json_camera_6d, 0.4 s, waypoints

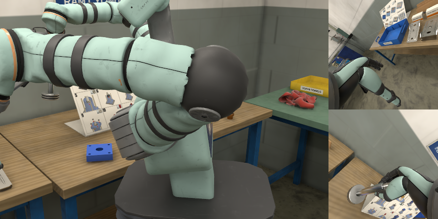R -406 -165 1256, -1 94 33, -45 -30 84, 12, tips 13 27 104, 17 53 106, 3 49 104. L -317 91 548, -1 94 33, 98 -6 20, 81, tips 13 10 103, 18 -89 104, 3 -90 105. Base. Camera 576, 1 -94 -33
{"right": {"position": [-0.406, -0.165, 1.256], "rotation": [-0.893, 0.145, -0.426, -0.450, -0.298, 0.842], "gripper": 0.012, "thumb": [0.013, 0.027, 0.104], "index": [0.017, 0.053, 0.106], "middle": [0.003, 0.049, 0.104]}, "left": {"position": [-0.317, 0.091, 0.548], "rotation": [-0.210, -0.325, 0.922, 0.978, -0.062, 0.201], "gripper": 0.081, "thumb": [0.013, 0.010, 0.103], "index": [0.018, -0.089, 0.104], "middle": [0.003, -0.090, 0.105]}, "base": [0.000, 0.000, 0.000]}

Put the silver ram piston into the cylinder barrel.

{"right": {"position": [-0.398, -0.169, 1.259], "rotation": [-0.893, 0.137, -0.429, -0.450, -0.298, 0.842], "gripper": 0.000, "thumb": [0.015, 0.041, 0.099], "index": [0.017, 0.038, 0.100], "middle": [0.004, 0.048, 0.104]}, "left": {"position": [-0.309, 0.086, 0.551], "rotation": [-0.210, -0.323, 0.923, 0.978, -0.054, 0.203], "gripper": 0.081, "thumb": [0.013, 0.010, 0.103], "index": [0.018, -0.089, 0.104], "middle": [0.003, -0.090, 0.105]}, "base": [-0.053, -0.010, -0.165]}
